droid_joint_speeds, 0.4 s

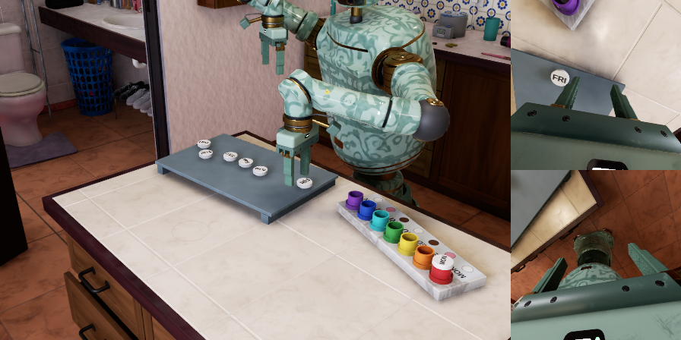R joints 137 33 -88 125 -92 110 -123, 355 -97 224, 0 0 -100, 0 -100 0, 110. L joints 96 72 -70 104 136 -128 21, 490 408 106, 0 0 -100, 83 55 0, 56. Torso joints 205. Base. Camera 974 1478 701, -30 -84 -44, -94 34 -1

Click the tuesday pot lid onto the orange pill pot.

[0.00, 0.00, 0.00, 0.00, 0.00, 0.00, 0.00, 0.00, 0.11, -0.62, -0.15, -0.12, -0.06, 0.02, 0.49, 0.49, 0.000, 0.000, 0.000, 0.000]
